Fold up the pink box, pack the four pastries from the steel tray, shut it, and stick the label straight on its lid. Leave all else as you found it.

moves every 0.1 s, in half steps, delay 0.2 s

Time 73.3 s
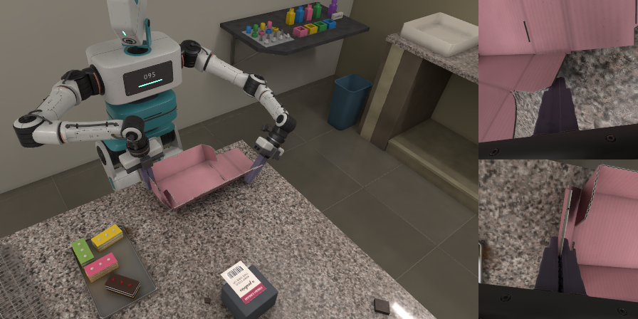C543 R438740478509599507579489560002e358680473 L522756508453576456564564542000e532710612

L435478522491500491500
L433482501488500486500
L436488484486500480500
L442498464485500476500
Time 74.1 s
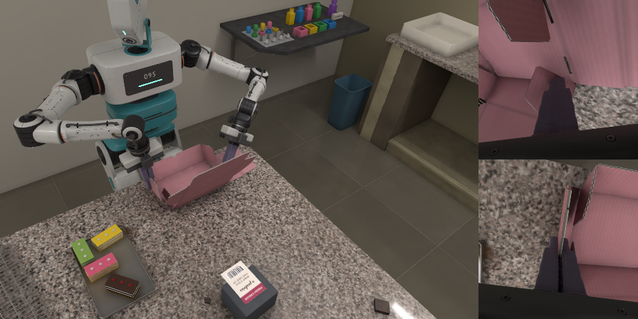C543 R438740478508599507579489560002e358679473 L499752509472578444578552534000e532710620

L503508480
L501502494
hold
hold
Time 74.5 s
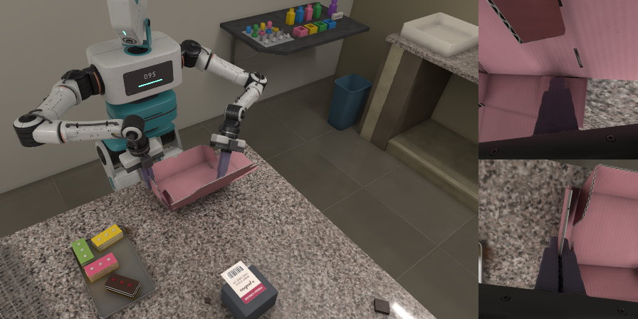C543 R438740478509599507580489560002e358679473 L497755500484577438583544533000e531712613

L497486536511504508500
L493474568523510513500e515464524
L487470565526514501500
L482474546526516485510
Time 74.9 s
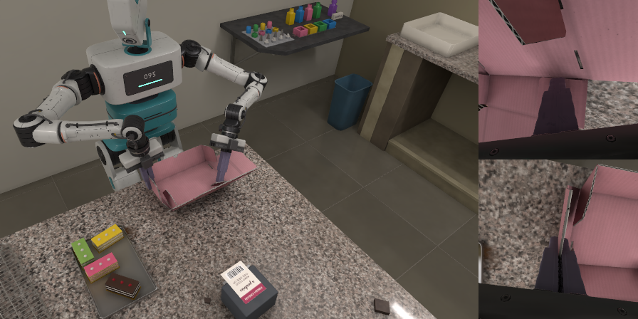C543 R438740478509599507579489560002e358679473 L497754503482578441583545534000e531711614

L482472530523522479508
L487468523519526480513
L494464517516530482500
L496462514513532481513
